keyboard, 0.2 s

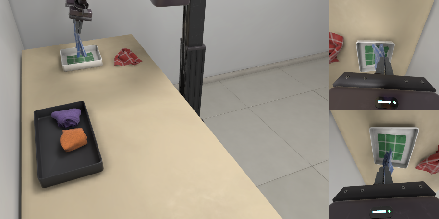R -513 567 1615, -13 94 -33, 89 26 38, 3. L -463 567 1474, -29 96 2, -90 -26 -35, 2. Base. Camera 803, 0 60 80, 100 0 0

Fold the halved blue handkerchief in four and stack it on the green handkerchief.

R> a22 w5 j2 L> a23 w5 k1 j2
